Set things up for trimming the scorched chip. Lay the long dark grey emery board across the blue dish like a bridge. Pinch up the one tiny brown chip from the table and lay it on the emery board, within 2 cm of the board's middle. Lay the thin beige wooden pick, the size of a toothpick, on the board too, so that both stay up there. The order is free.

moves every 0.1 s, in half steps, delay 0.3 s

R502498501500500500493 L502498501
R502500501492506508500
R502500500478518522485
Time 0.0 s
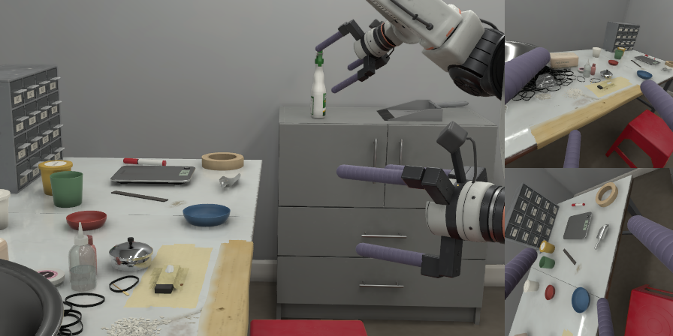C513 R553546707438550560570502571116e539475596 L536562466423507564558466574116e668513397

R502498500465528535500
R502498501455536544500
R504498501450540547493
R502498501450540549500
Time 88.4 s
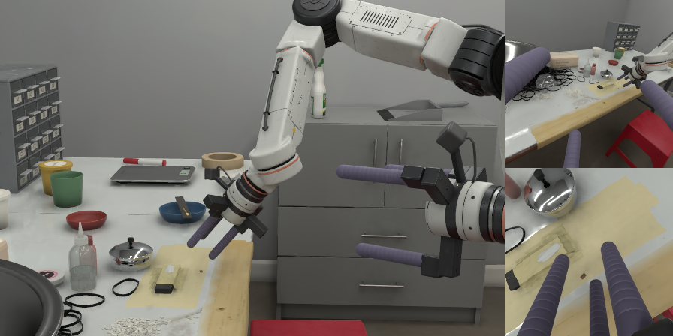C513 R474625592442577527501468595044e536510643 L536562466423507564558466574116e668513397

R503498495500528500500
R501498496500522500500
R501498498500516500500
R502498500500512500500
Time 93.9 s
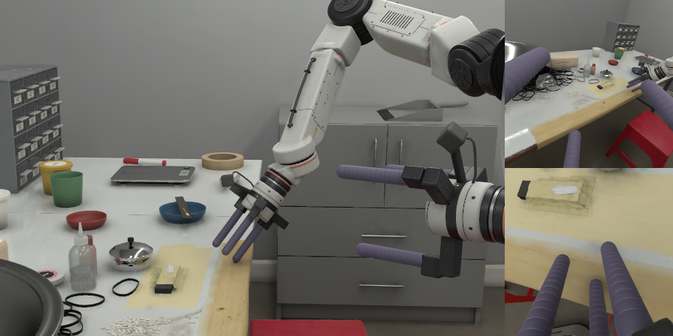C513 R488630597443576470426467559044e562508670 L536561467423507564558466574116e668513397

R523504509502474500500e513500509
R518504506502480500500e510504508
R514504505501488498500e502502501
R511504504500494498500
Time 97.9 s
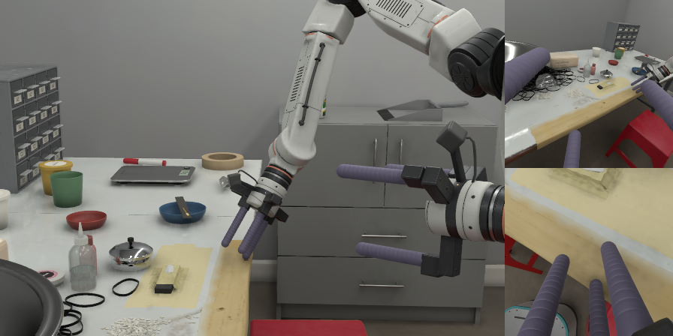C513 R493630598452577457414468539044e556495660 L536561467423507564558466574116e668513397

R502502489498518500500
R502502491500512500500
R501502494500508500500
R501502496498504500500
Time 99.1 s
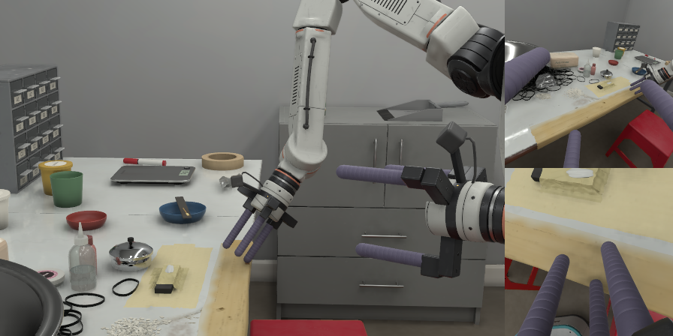C513 R493629594445577468424468556044e546487643 L535562466423507564558466574116e668514397

R512484505
R504494501
R500498500
hold
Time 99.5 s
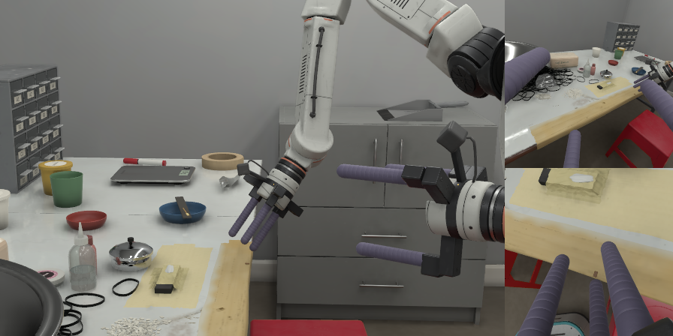C513 R496624596444577468424468557044e550482644 L536561467423507564558466574116e668513397

R502498501500500502475
R502498501503498503500
R502498501505492505500
R502500500506488509500
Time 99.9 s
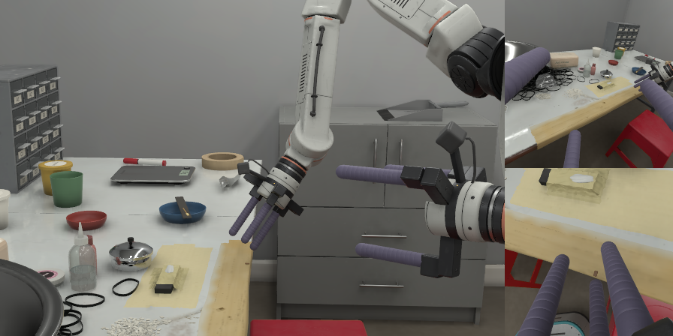C513 R496624596444577468424468557044e550482644 L536562467423507564558466574116e668513397

R502500500509484512500
R504502501514478515500
R504502501515474519500e482508486
R504502499515474521500
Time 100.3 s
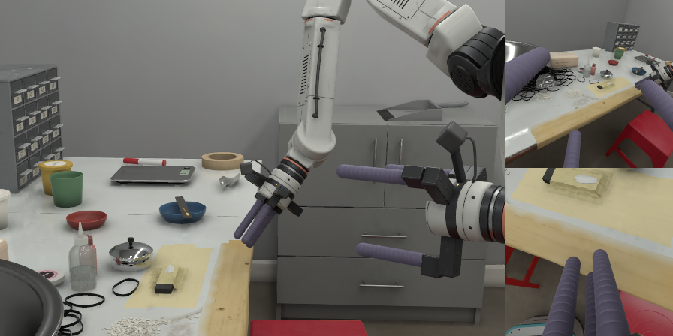C513 R496624596442575467422460548019e549483643 L536562467423507564558466574116e668513397

R504502501515474519500
R504502501515474519500
R504500501517474521500
R504500499517474519500
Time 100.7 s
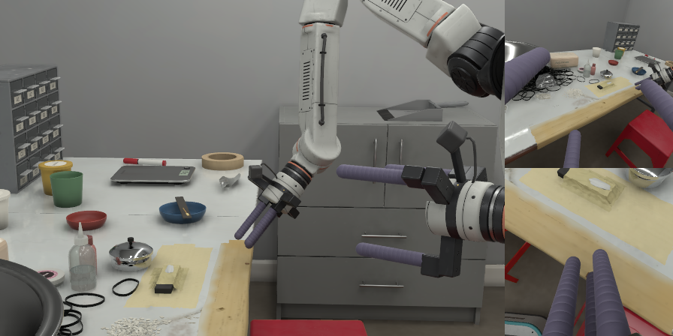C513 R497625596439570464421444526019e546485641 L536562466423507564558466574116e668513397

R504502499515474519500
R504502499515474519500
R506502501515474519500
R506502499515474519500
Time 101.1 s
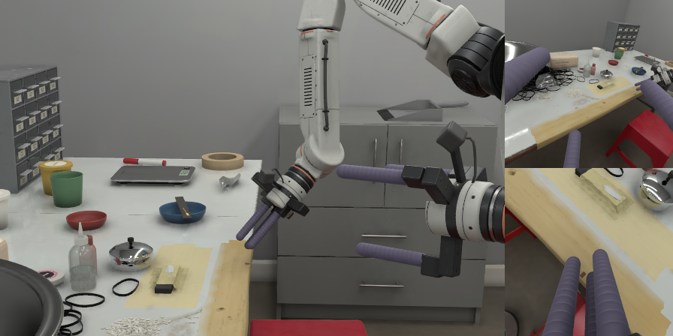C513 R497625596436566460428431502019e544487640 L536562466423507564558466574116e668513397

R504502499515474519500
R504502499515474521500
R506502499515474521500
R506502499517474519500
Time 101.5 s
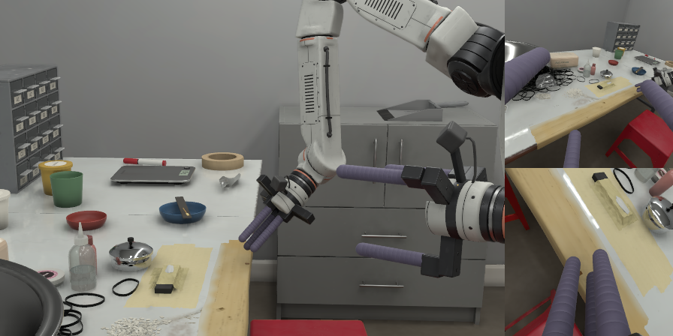C513 R498626596436561454441422480019e543490641 L536561467423507564558466574116e668513397

R506502501517474519500
R506502499515474519500
R506502499515474519500
R506502501515474519500
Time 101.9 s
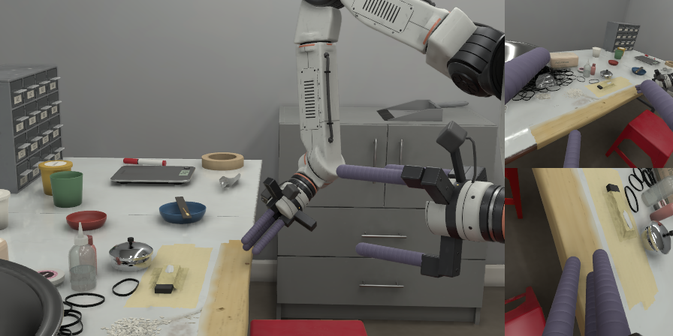C513 R499627595436558449457419461019e542492641 L536561467423507564558466574116e668513397

R506502501515474519500
R506502499515474519500
R506502499517474519500
R506502499517474519500
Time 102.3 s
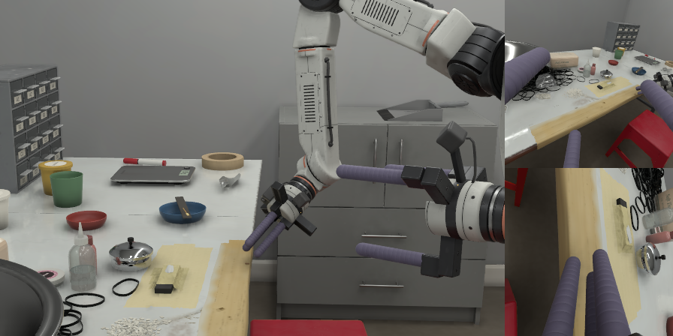C513 R500628595439555442482420443019e541495643 L536562467423507564558466574116e668513397

R508502498515474519500
R508502500515474519500
R506502501515474519500
R506504501515474519500
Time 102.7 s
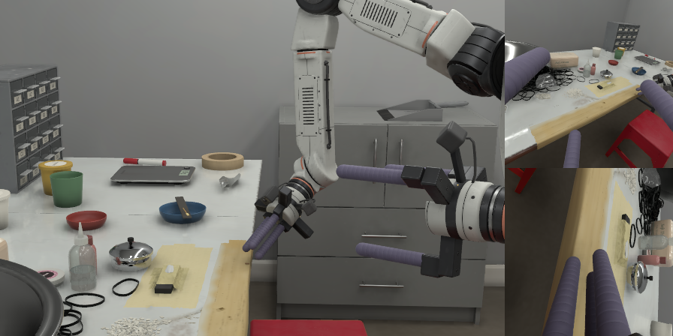C513 R501629595444554437506427432019e541497643 L536562466423507564558466574116e668513397

R506504499515476519500
R504506499514478517500
R500512500511482512500
R496514501508488508500
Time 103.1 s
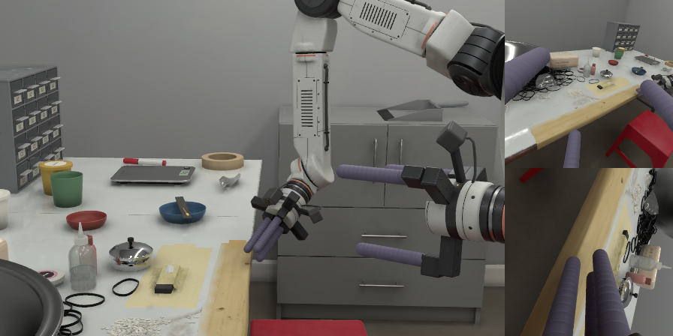C513 R502630595448553433530438428019e540498644 L536562467423507564558466574116e668513397

R494514501505494505500e500516510
R496512499e500516508
R496508501e496512501
Re495506495
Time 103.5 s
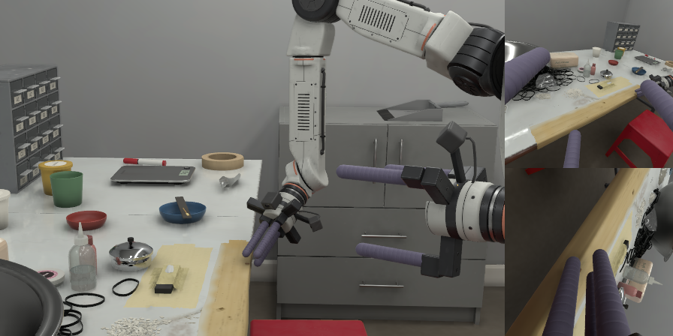C513 R501633595452554431542445427019e540501645 L536562466423507564558466574116e668513397

hold
R502498500
hold
hold
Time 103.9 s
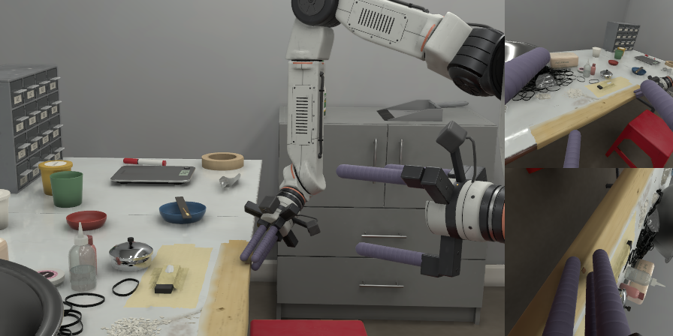C513 R500635595452554431542445427019e539502645 L536562467423507564558466574116e668513397

hold
hold
R504498499
hold
R502498500
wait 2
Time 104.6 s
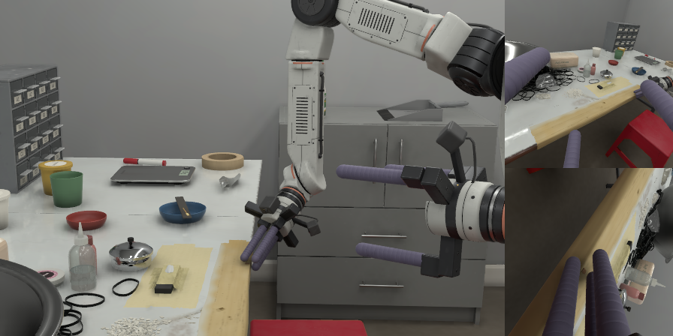C513 R500635595452554431542445427019e539502645 L536562467423507564558466574116e668513397

R500498500
R498498500
R496498499
R496500499
R496500499
R496498501
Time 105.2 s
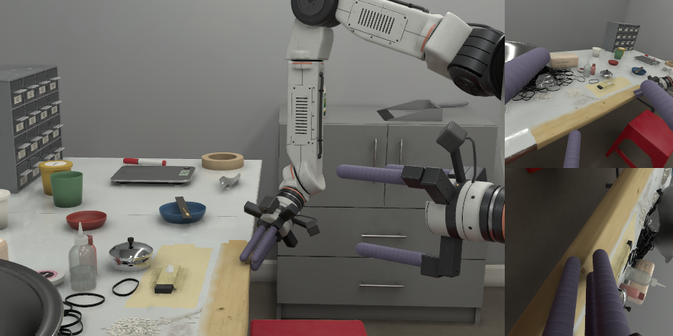C513 R500635595452554431542445427019e539503645 L536562467423507564558466574116e668513397

R498498500
R498498500500500502500
hold
hold
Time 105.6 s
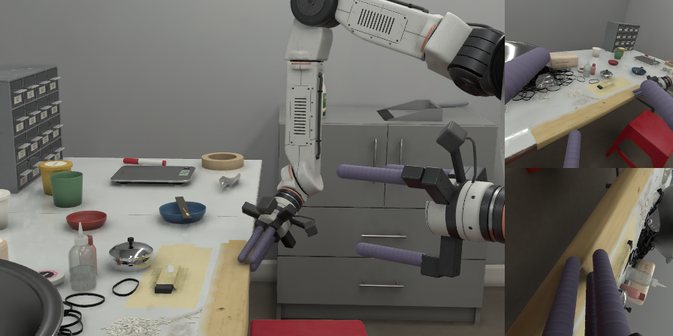C513 R499635594452555431542445427019e539503644 L536561467423507564558466574116e668513397

R500498500
R502498500
R504502501
R504504501
R504504501
R502502500
R502502500
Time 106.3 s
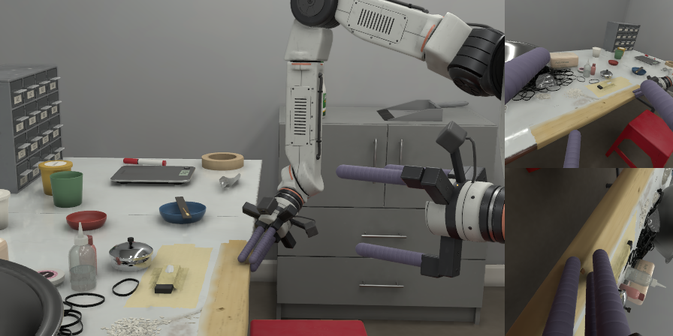C513 R499636594452554431542446427019e539504645 L536562467423507564558466574116e668513397

hold
hold
R502498500
R502496501500500498495
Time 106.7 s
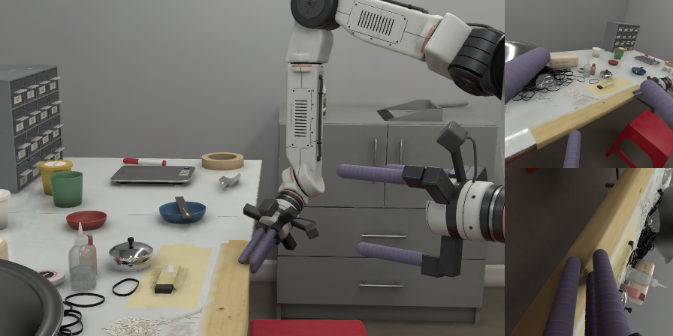C513 R499636594451554431542446427019e539504645 L536561467423507564558466574116e668513397

hold
hold
hold
hold
R502498500
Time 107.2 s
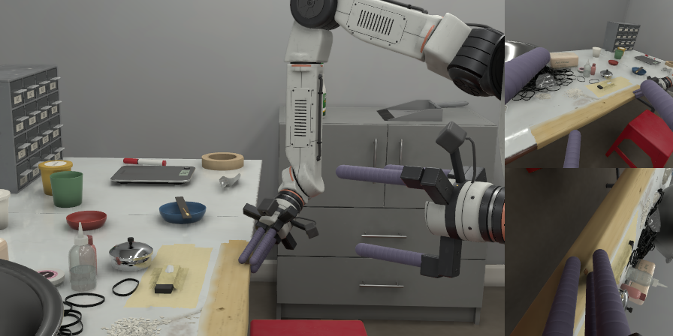C513 R499636595452554431542445427014e539504645 L536562467423507564558466574116e668513397

hold
hold
hold
R502498501501500512500
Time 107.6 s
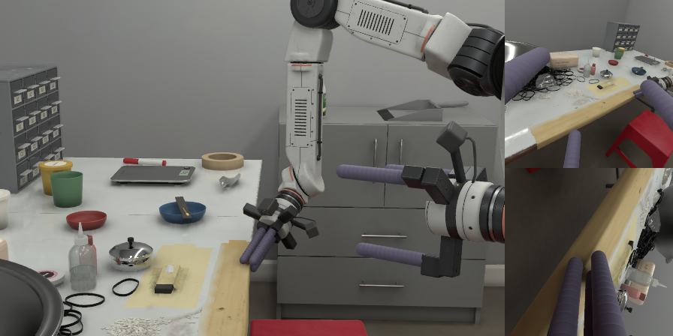C513 R499636594452554431542445427014e539504645 L536562467423507564558466574116e668513397

R504498501501500522496
R504498501500500516500
hold
R502500500
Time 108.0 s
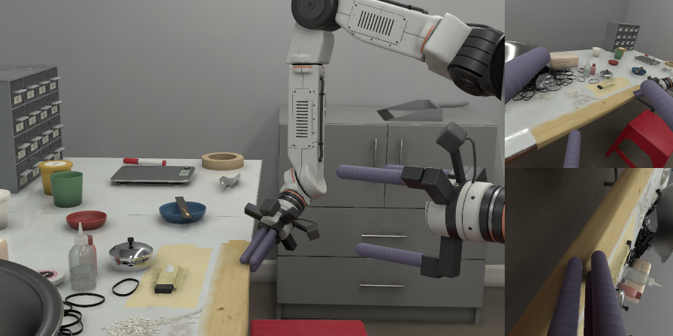C513 R500636594447550432546450427014e541506649 L536562466423507564558466574116e668513397

hold
hold
R502500500500500500504
R502498500
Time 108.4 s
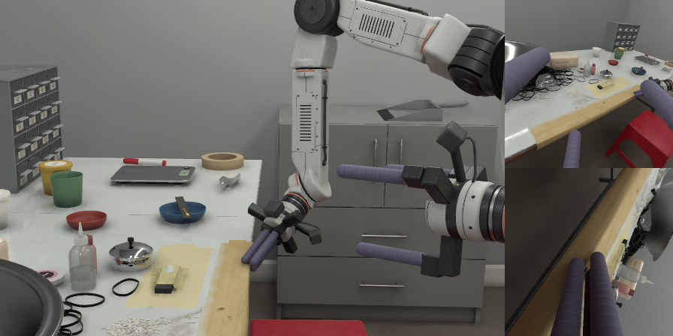C513 R500636595446549431548451427011e541508650 L536562467423507564558466574116e668513397

R501496498
hold
hold
hold
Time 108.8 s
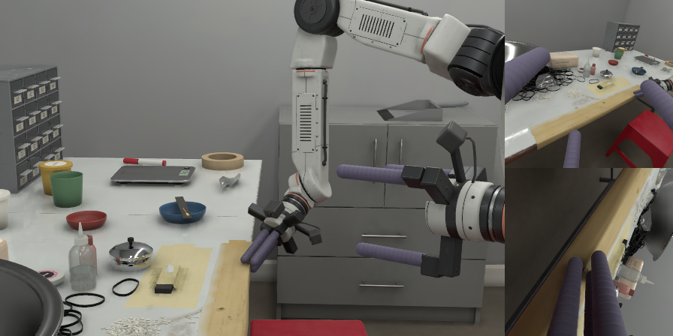C513 R500636594446549431548451427015e541507650 L536562467423507564558466574116e668513397

hold
hold
hold
R502498500500500502500
